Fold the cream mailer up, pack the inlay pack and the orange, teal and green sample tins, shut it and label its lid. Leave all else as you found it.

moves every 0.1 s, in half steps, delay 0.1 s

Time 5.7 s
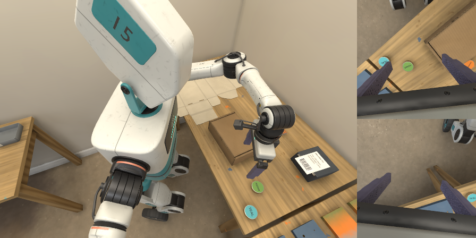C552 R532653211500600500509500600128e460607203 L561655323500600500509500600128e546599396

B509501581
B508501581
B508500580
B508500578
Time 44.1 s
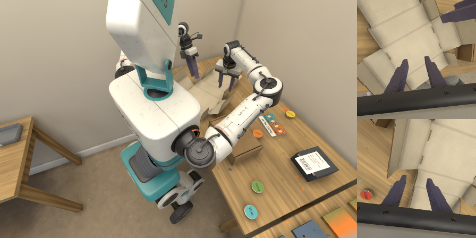C552 R556669432504599511413498550054e570599350 L516661452526593475539466415051e424610476

R464480455497466503503 L500500506507518496508
R464480455497466503500 L500502506505518496500
R464480455497466505504 L501502504505518496509
R464480455497466505500 L501502504507518496500
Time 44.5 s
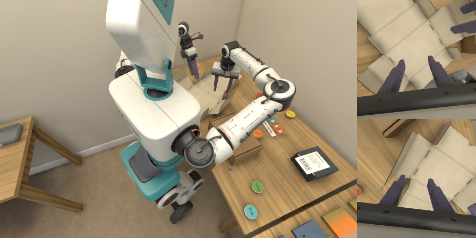C552 R548664422499599510404497526061e574597343 L516661453525594475526469408068e425610476

R465480457497468505500 L500502506507520496508
R466480459497468505500 L500502506505520496500
R469484462497470505500e507492483 L502502506505516496500
R482490476497482503500 L501500502504510499500
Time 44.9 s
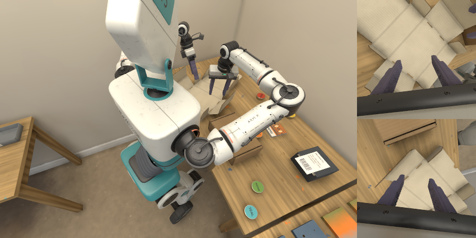C552 R541660414494599509400494504061e576596339 L516661454525594476512472405076e425611476

R493496492498494501503
hold
hold
hold
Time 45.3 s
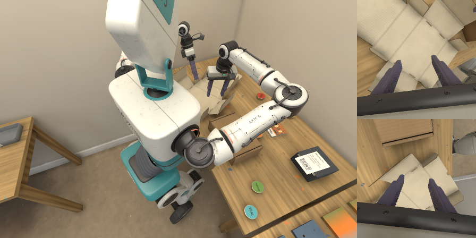C552 R539659410493599507400493495064e577595338 L516661455525594477508474404076e426611476

hold
R502502499 L502500499
R504502499500502500500 L504500501 B499500502
R506500500 L507500502 B498500505
R506498500500502500500 L509502501500502500500 B497500508
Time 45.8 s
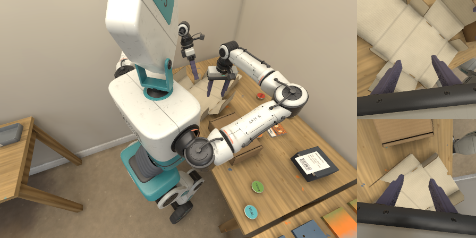C552 R539659411492599507400493496064e577596338 L516661455525594477509474404076e425611476

R510500499 L513502500 B497500510
R514500498500502500500 L519500500499504498500 B496500512
R518500497500504500500 L523500499499504498500 B495500514
R520500496500506500500 L527500499500504500500 B494500516
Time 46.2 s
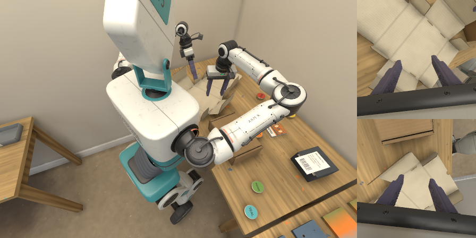C552 R538659412492599507400493494064e576596340 L514662456526594477510474404076e423611474

R522500496500506500500 L531498498500506500500 B493500518
R525500493500506500500 L535500499500506500500 B493500520
R527500491500506500500 L539500499500506500500 B493500521
R531500491500508500500 L540500497502508500500 B492500521
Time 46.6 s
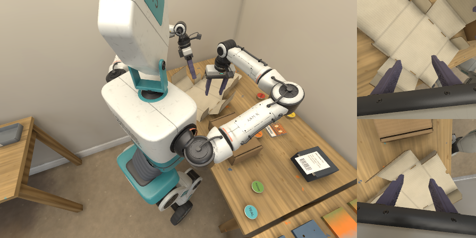C552 R537659413492599507401493493064e576597341 L513662457525594477511473404076e421610470

R532500489500508500500 L544500495502508500500 B492500522
R532500488500508500500 L546500495500508500500 B492499523
R532500488500508500500 L546500496500508500500 B492499523
R532500487500508500500 L546500495500508498500 B492500522
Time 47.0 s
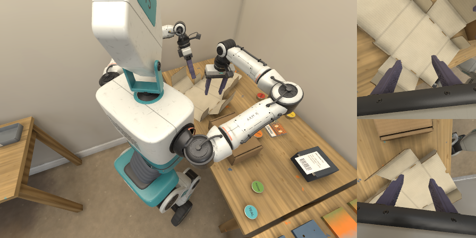C552 R537659414492599507401492492064e576597342 L512662457525594477511474404076e421610466

R533500487500510500500 L546500496500508498500 B492500522
R533500488500510500500e511496474 L546500496500508500500 B492500522
R533502487500508500500 L546500493502508500500 B493500520
R531500487500508500500 L544500494502508500500 B494500519
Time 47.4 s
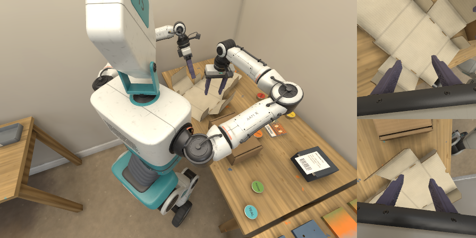C552 R536659414492599507401492492064e576597342 L512662457525594477511474404076e422610459

R529500488500508500500 L542500495500508500500e542492493 B494500517
R525500487500508498500 L538500494500508500500 B494500516
R523500487500506498500 L536498492500506498500 B495500514
R522500489498506500500 L530500495500506498500 B496500511
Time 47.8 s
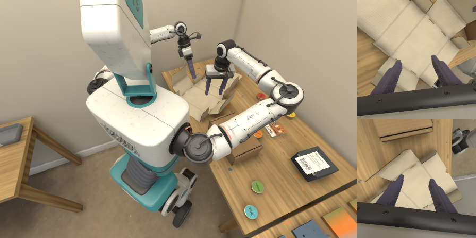C552 R537659413492599507400493493064e577598342 L513661457525594477511474404076e423609455

R520500490498506500500 L528502495500506500500 B497500509
R516500490500504500500 L524502494 B498500507
R512500492 L516500494502502500500 B498500504
R508500494500502500500 L512500496502504500500
